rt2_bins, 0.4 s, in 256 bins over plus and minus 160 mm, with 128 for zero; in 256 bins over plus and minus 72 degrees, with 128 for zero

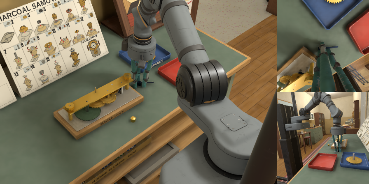R 600 -224 15, 0 0 -100, -2 -100 0, 26. Base. Camera -181 618 1017, 50 -54 -67, -70 -71 5

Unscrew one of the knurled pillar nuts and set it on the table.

0 128 128 146 128 128 118 188 128 128 128
